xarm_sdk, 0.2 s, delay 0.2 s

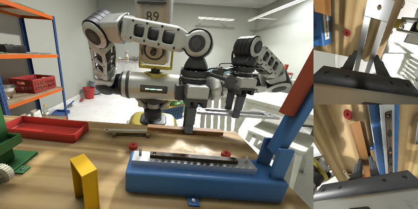R 370 109 115, 0 1 -100, 100 1 0, 19. L 249 281 126, 0 0 -100, -100 -1 0, 49. Base. Camera 742 23 295, -95 -1 -32, -3 100 7
right.set_servo_cartesian([370.3, 108.8, 114.9, 180.0, -0.6, 90.4])
right.set_gripper_position(147)
left.set_servo_cartesian([248.6, 280.5, 126.1, 180.0, -0.2, -89.6])
left.set_gripper_position(382)
base.move(0.0, 0.0, 0.0)

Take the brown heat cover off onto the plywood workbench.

right.set_servo_cartesian([352.5, 106.5, 69.1, 180.1, -0.6, 89.9])
right.set_gripper_position(110)
left.set_servo_cartesian([248.8, 280.6, 126.8, 180.0, -0.1, -89.5])
left.set_gripper_position(304)
base.move(-0.1, 0.0, 0.0)
